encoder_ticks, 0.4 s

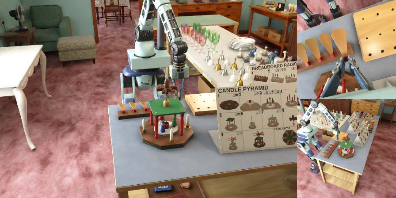R joints -6 34 11 112 -10 34 -154, 476 119 99, 2 2 -100, 6 100 2, 13. Torso joints 357. Base. Camera 1824 -276 794, -88 14 -45, 17 99 -2
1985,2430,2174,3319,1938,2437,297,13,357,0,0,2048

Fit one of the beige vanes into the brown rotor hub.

1977,2407,2139,3170,1990,2610,443,6,357,0,0,2048
